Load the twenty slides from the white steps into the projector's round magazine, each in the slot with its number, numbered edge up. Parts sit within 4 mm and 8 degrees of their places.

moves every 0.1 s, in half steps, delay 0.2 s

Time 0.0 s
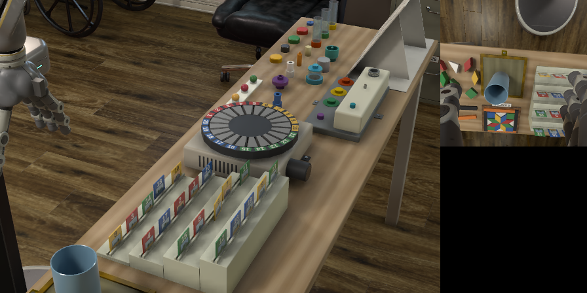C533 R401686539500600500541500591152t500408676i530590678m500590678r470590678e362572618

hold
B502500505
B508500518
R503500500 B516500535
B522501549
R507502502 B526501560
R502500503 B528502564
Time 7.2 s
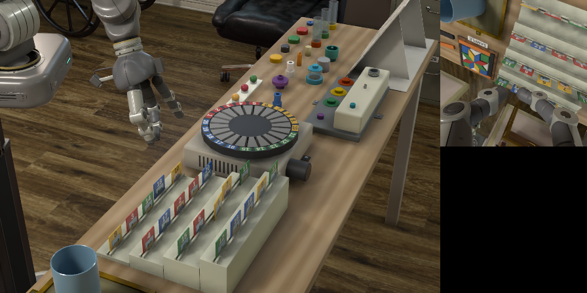C533 R462700573527588462519534592012t500478675i530624657m500513677r470624657e383568636

R571482488486468484500t500515494i500492506m500480491r500492506
R570486500492466486500t500499501i500502498m500504502r500502498
R568490510495464489500t500497502i500505496m500512505r500505496
R562494517496464491500t500496503i500506495r500506495e528506494
R553502527499462494500i500505496r500505496e531508502
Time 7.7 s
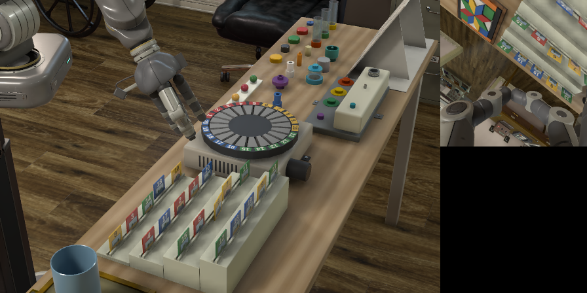C533 R482696569549579464497543590000t500484674i530617664m500507675r470617664e390570632

R545506539504460498500t500499501i500504496r500504496e530508498
R530514544503460503500e525508493
R521518548505458507500i500503497r500503497e525508493
R516514541506460508500e526510495
R514504527503464512500
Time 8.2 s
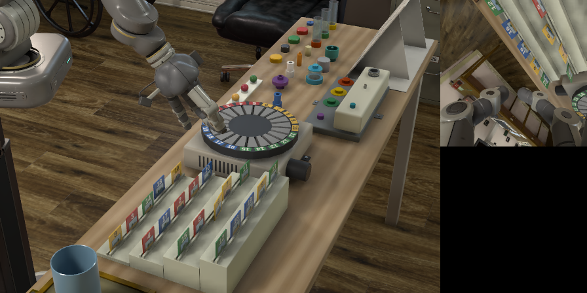C533 R494698580560579486465542584012t500481676i530621660m500516678r470621660e398572631

R508500514501466513500
R497502503500468515500
R486504497500472520500
R478506494497476523500
R471508489495478524500
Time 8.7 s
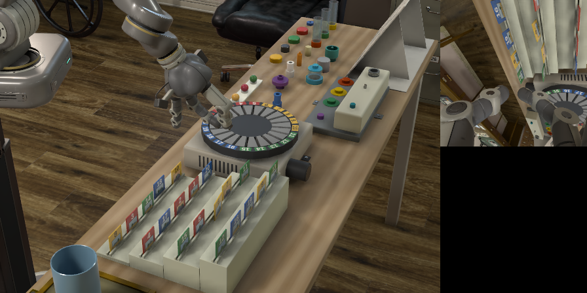C533 R496700585552585505436535569012t500481676i530622659m500516678r470622659e404575629

R469506483495480524500
R464504479494484527500
R462502473492488526500
R464498472491488524500
R466496471493490523500
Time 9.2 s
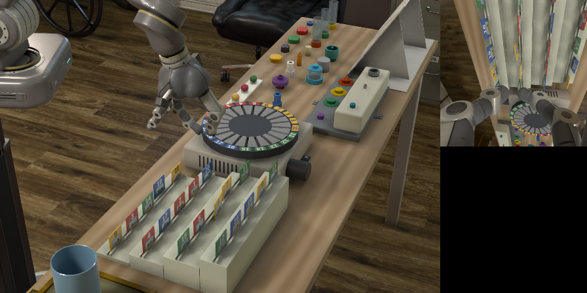C533 R487702582529595510417520553012t500481676i530622659m500516678r470622659e410577630

R467496471492494521500e512506497
R473496473491494519500e507504497
R475494478492496517500
R481494482495498513500
R485496487495498509500
